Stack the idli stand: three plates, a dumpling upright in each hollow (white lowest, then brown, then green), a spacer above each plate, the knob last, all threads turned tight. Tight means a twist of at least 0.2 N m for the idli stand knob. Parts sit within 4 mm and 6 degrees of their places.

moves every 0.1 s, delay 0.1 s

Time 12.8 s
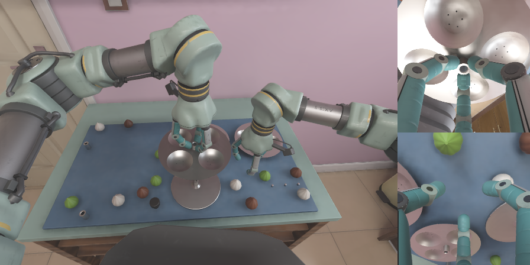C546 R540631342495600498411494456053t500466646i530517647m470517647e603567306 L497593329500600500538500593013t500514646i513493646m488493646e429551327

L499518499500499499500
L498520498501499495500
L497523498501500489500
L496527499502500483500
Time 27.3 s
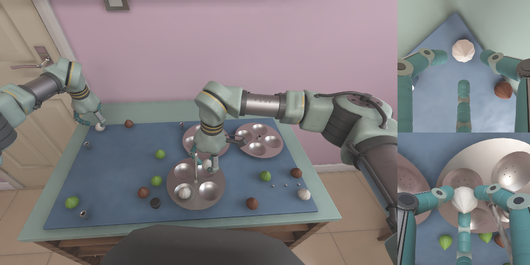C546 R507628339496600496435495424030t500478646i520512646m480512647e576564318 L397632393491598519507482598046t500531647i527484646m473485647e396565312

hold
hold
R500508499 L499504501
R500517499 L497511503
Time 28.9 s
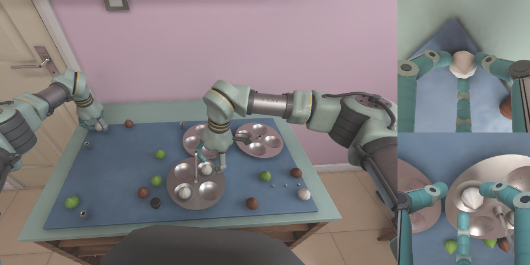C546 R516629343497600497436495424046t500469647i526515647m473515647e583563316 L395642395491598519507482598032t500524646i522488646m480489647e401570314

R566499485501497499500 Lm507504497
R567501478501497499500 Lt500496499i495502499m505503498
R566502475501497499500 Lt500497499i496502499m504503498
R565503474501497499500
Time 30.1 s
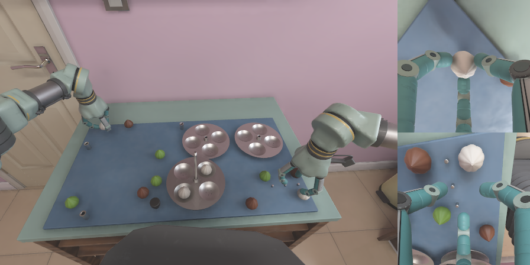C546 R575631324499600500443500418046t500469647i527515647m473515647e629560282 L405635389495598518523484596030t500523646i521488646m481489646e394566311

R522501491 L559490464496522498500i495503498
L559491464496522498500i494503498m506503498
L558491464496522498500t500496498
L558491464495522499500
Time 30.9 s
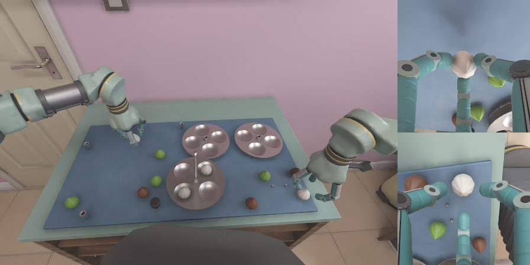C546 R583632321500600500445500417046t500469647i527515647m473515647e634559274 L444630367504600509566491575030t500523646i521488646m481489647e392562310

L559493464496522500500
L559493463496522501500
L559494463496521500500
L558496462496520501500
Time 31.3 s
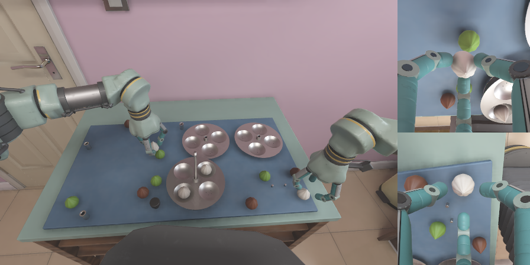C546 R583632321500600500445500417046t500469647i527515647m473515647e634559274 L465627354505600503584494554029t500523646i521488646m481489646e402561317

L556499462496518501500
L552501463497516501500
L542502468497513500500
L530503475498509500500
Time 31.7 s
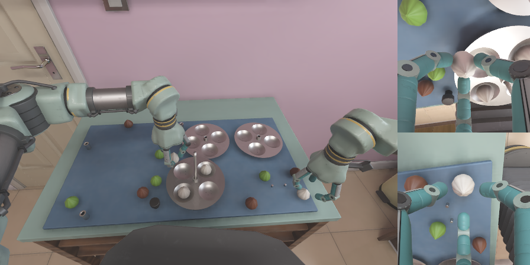C546 R583632321500600500445500417046t500469647i527515647m473515647e634559274 L481627343504600498592497539029t500523646i521488646m481489646e411561321

R499498499 L517502485499505500500
L507501492
hold
hold
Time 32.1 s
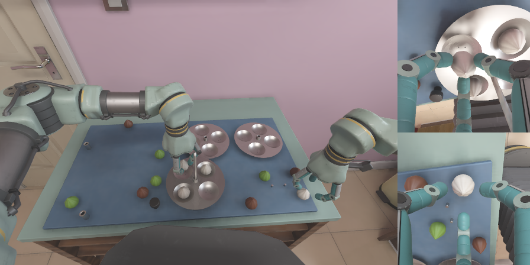C546 R583632321500600500445500417046t500469647i527515647m473515647e634559274 L487629338504600497594498533029t500523646i521488646m481489646e417562323

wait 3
L498499500
R498499499 L497499500
hold
hold
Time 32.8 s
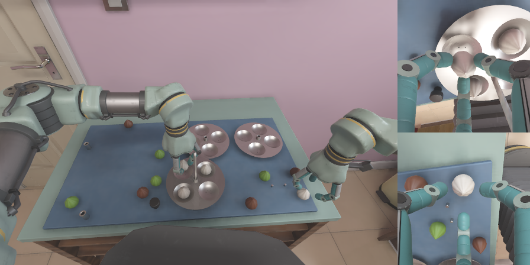C546 R583632321500600500445500417046t500469647i527515647m473515647e634559274 L487629338504600497594498533029t500523646i521488646m481489646e416562323

hold
R499498499
hold
R499499499 L499500499
R499504499 L499507500
R499511500 L499515500e502515499
R499519500 L500519500
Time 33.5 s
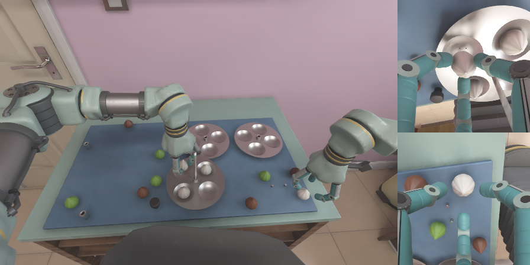C546 R583633321500600500445500417046t500469647i527515647m473515647e634560274 L487631339504600497594498533029t500523646i521488646m481489646e417563323

R499523500 L500518500t500498499m502502499
R499521500 Lt500499500i499501500m501501500
R499516499t500504500i497498500m503498500 L499504499t500501500i501500500m499500500
R499509499t500505500i496497500m505497500 L499498499t500502500i502499500m498499500
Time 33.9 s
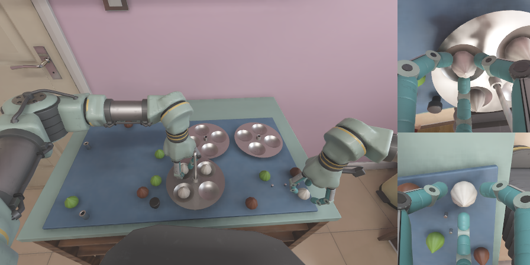C546 R583640321500600500445500417045t500470647i526515647m473515647e633563275 L487635339504600497594498533031t500523647i521488646m480489647e417567323

R499504499t500505500i496497500 L498495499t500503500i503498500m497498500
R499501499t500505500i496497500m505497500 L496488501t500505500i505497500m495497500
Rt500505500i495498500m505497500 L492481503500499500500t500506500m494496500
Rt500505500i495498500m505497500 L479478506500495500500
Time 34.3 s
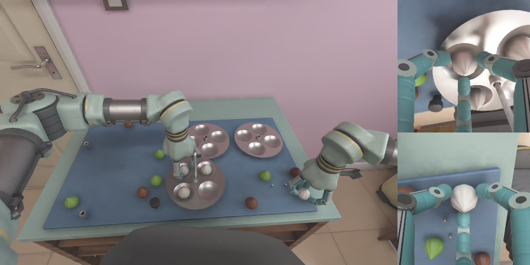C546 R583642321500600500445500417034t500476647i522512647m479512647e633564275 L486633339504600497594498533041t500529646i525485646m476486647e416565323

Rt500502499i497499498m504498498 L464480506500490500500
Rt500505497i493496496m508496496 L449487497501484501500t500501500
L442493484501480501500
Rm507496497 L439498472501478501500
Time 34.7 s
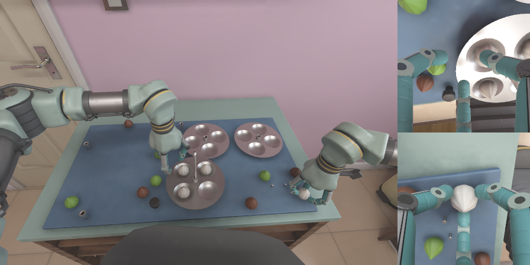C546 R582642321500600500445500417031t500476646i521512646m480511647e633564275 L473628339504600498588498547046t500531646i527485646m473485647e404562318

L440501465500477501500
Ri494497498 L441502463500477501500
L442502461500477501500
R499496499 L442503461500477502500
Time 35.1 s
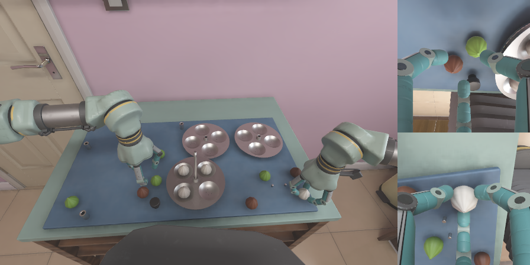C546 R583642321500600500445500417031t500477646i520512646m480511646e633564275 L456628330503600499576498565046t500531646i527485646m473485647e390563309

R499492499 L442503461500478502500
R494483499500498500500 L442503461500478502500
R486474499501496500500 L442502461500478501500
R469470498501493500500e490487519 L444502461500478501500
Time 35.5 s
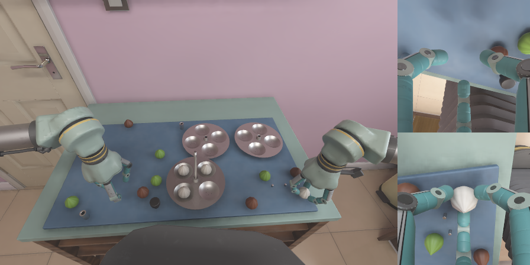C546 R581638321500600500446500416030t500477646i520511646m480511646e633562276 L435630316502600500554499584046t500531646i527485646m473485647e370563287

R453471497501492501500e482487530 L447502463500479501500
R439476496501490501500 L456502469499482501500
R433482495501490501500 L466501477500486501500
R430488495501489501500 L479500486
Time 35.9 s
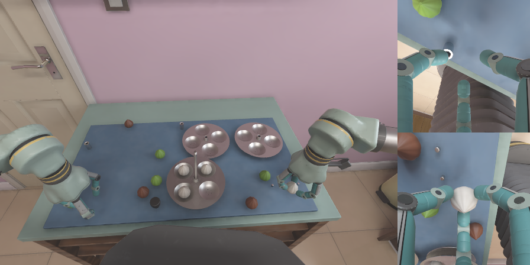C546 R564630321499600502455501411030t500477646i520511646m480511646e626559287 L420630306501600500535499594046t500531646i527485646m473485647e361560269

R430491496501490501500 L490499493500496501500
R429493495501490501500i496497499m505497498
R429494495501490501500t500502499i498497499m504498498
R429495495501489501500t500502500 L501499499
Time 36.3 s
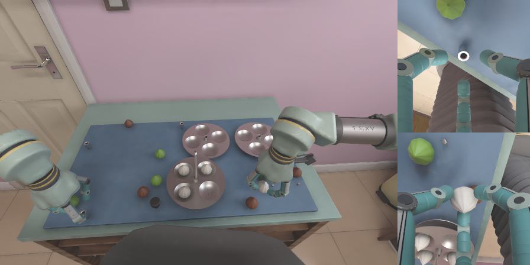C546 R541627319498600503465502406030t500477646i520511646m480511646e611560302 L417631304500600500532500595046t500531646i527485646m473485647e360560265

R429495497501489501500i497498499
R431497499501490501500m503498499
R434499501501491501500
R446503503501493501500
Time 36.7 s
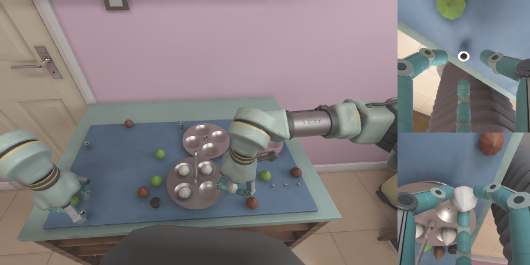C546 R521627319498600503475503403031t500476646i521510646m481511646e595561312 L417631304500600500532500595046t500531646i527485646m473485647e360560265

R460505505501495501500
R477504504
R490502502500498501500
hold
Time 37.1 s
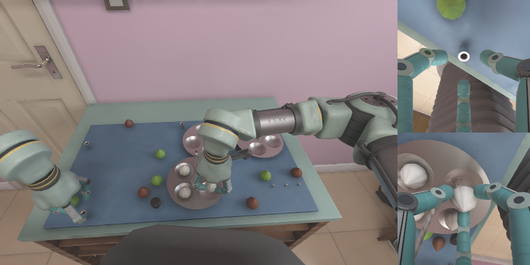C546 R508628320497600504481503402031t500476646i521511646m480511646e581562317 L418631304500600500532500595046t500531646i527485646m473485647e360560266

hold
hold
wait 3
R502499499
L502499499
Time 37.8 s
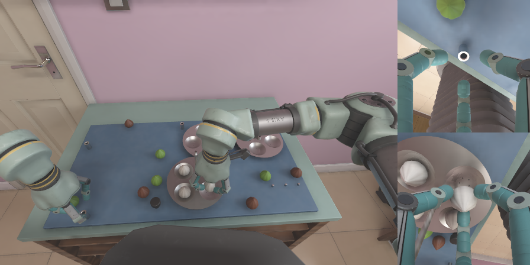C546 R508628321496600503481503402031t500476647i521511646m480511646e580563318 L417631304500600500532500595046t500531646i527485646m473485647e360560266

R502499499
hold
hold
R502508499 L500505499t500497500i498501500m503502500
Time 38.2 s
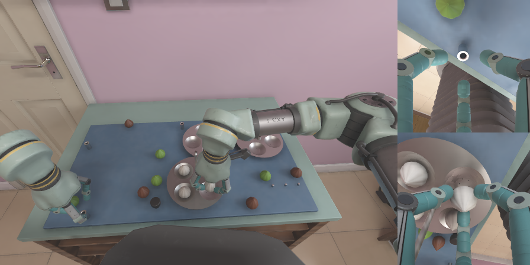C546 R508628321496600503482503402031t500476647i521511646m480511646e580563317 L418631304500600500532500595046t500531646i527485646m473485647e360560266

R502516499 L500512498t500495500i496502500m504502500
R502521499 L500519498m504502500
R501518499i497499499m502498499 L500523498t500495500i496502500m504502500
R501511499t500501500i499500500m501499500 L500520499t500495500i496502500m504502500
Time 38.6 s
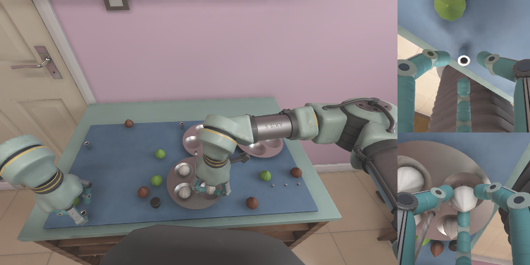C546 R509633321496600503481503402031t500476647i521511646m480511646e581566317 L417635304500600500532500595037t500526646i523487646m477486647e360561266

R501504499t500499500i501500500m499500500 L500516499t500495500i496502500m504503500
R501498499t500498500i502501500m498501500 L501509499t500495500i496502500m504503500
R501494499t500496500i503502500m497502500 L501504499t500495500i496502500m504503500
R502487500t500495500i505503500m496503500 Lt500495500i496502500m504502500
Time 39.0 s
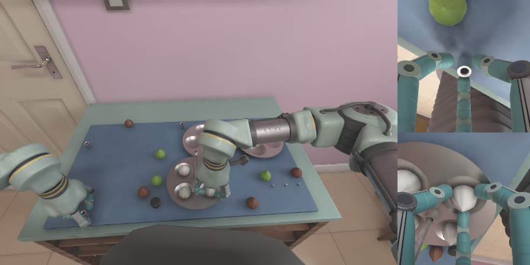C546 R509635321496600503481503402035t500474647i522512646m478512646e581567317 L417641304500600500532500595025t500519646i518489646m482490647e361563267

R505480503500501500500t500495500i505503500m495503500 Lt500495500i496502500m505502500
R516476514500502500500i504503500m496503500 Lt500495500i496502500m505502500
R528476525500503499500t500498500i502502500 Lt500495500i496503500m505503500
R537482538499504499500 Lt500495500i496503500m505503500
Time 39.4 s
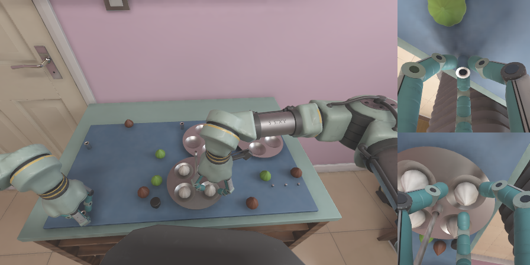C546 R511630323496600503480503402045t500469647i527515646m474515647e582564317 L417641304500600500532500595016t500514647i515491646m486492647e361563267

R539488546499504499500 Lt500499500i499501500m502501499
R530493554499504499500 L501499499t500496497i495503497m506503496
R517495560499504499500 Lt500495496i492504495m508505495
R501496562500504499500 Li493504496
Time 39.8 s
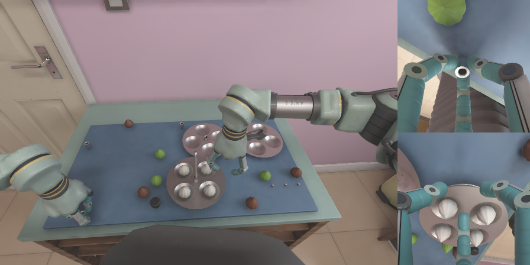C546 R522626341498600502476501403047t500469647i527515646m473516647e589558315 L417641304500600500532500595013t500513646i514492646m488493647e360563267

R488497563500504499500 Lt500495498m507504497
R478498561500503499500 L500496499t500496499i495502498m506503497
R473499559500503499500 L502492499t500497499i496502498m505502498
R472501554500503499500 L507484501
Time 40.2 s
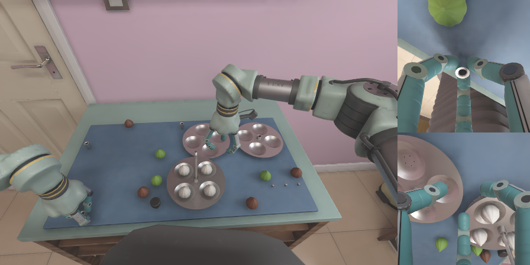C546 R517626361499600501472500404047t500469647i527515646m473516647e574557319 L417640304500600500532500595013t500513646i514492646m487493647e361563266

R473503550500503499500 L513477503
R478506539500503500500 L525469507i495502498
R484509528 L538463510
R491508516501502500500 L548460514
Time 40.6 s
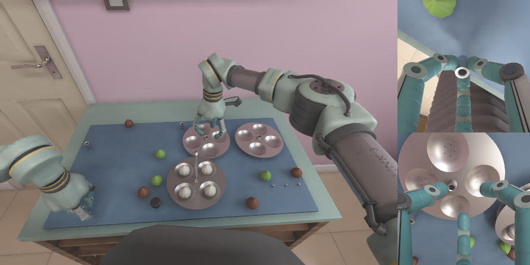C546 R510627375500600500469499405047t500469647i527515646m473516647e558558321 L422634305500600500532500595013t500513646i514492646m487492647e362562269

L554459515e532494560
L556461516t500496498i494503497m506504497e538490562
L557461516t500495498i493503497
L557462516m507504496
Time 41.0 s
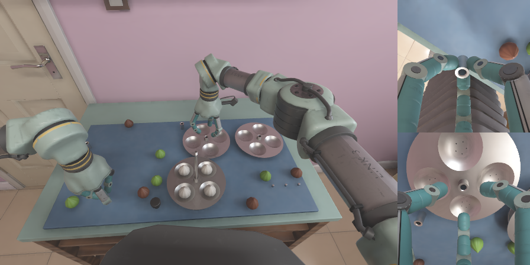C546 R508629378500600500468500405047t500469647i527515646m473516647e550560321 L441620311500600500532500595013t500513646i514492646m487493647e374560292

L557462516
L557463516
R501499498 L557463516
L558464516
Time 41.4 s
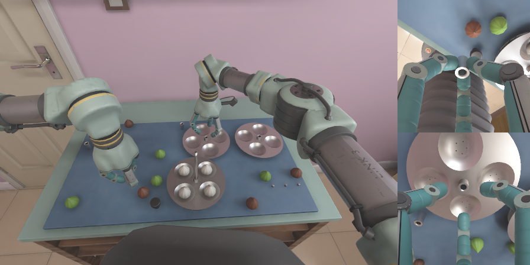C546 R508629378500600500468500405047t500469647i527515646m473516647e550560321 L459608317500600500532500595012t500513646i513492646m487493646e390555309

L558464517
L559466517
L560468517
L560473517
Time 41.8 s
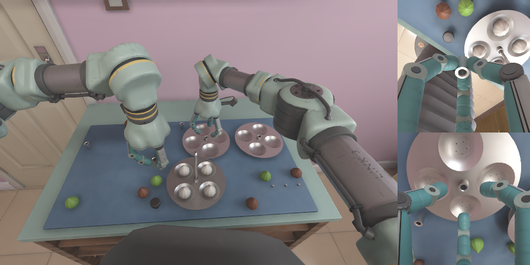C546 R507629378500600500468500405047t500469647i527515646m473516647e549560321 L477597323500600500532500595012t500513646i513492646m487493646e409548320

L559479516
L551487514
L540494511
L525498507
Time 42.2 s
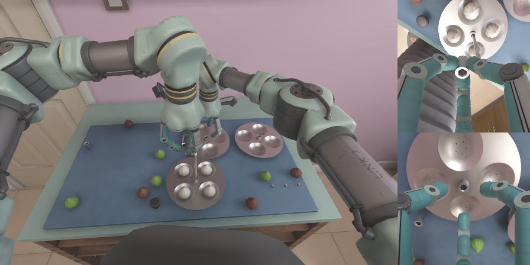C546 R507629378500600500468500405047t500469647i527515646m473516647e549560321 L494592328499600500532500595012t500513646i513492646m487493646e425543325

hold
L504499500
hold
hold
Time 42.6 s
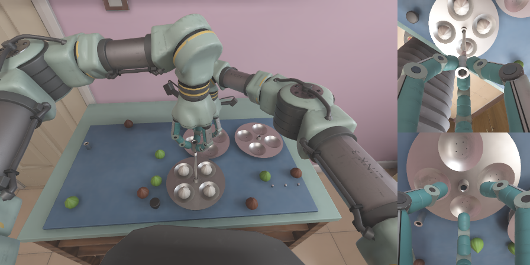C546 R507629378500600500468500405047t500469647i527515646m473516647e549560321 L498592329500600500532500595012t500513646i513492646m487493646e429543326

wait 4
R500498497
hold
hold
hold
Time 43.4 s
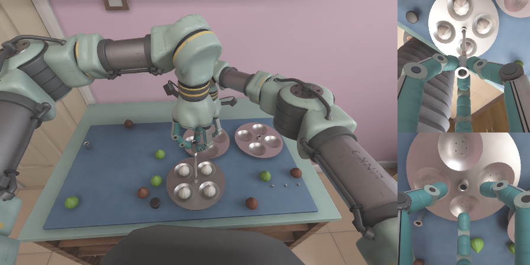C546 R507629378500600500468500405047t500469647i527515646m473516647e549560321 L498592329500600500532500595012t500513646i513492646m487493646e429543326

R500505498t500503500i498499500m502499500 L502504499500500501500
R499513499t500505500i496498500m504497500 L502509500501500502500
R499521498t500505500i496498500 L503515500i493504497m507503497
R500523499t500505500i496498500m504497500 L501518500501500500500
R500520498t500505500i496498500m505498500 L500521499501500495500
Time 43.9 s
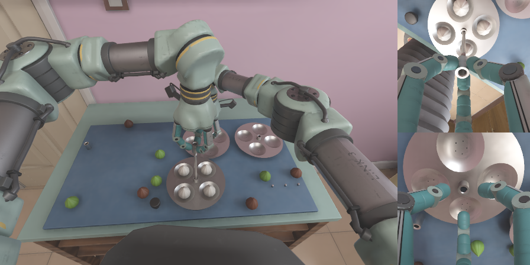C546 R507633378500600500468500405039t500473647i524514646m476514647e548562321 L498595330499600501532500595012t500513646i513492646m487493646e430544326

R500515498t500505500i496498500m505498500 L498524498502500489500
R500509498t500505500i496498500m505498500 L497528498503500483500t500497499i495502498m505502498
Rt500505500i496498500m504497500 L496532498504500479500
Rt500505500i496498500m504497500 L496534498504500476500
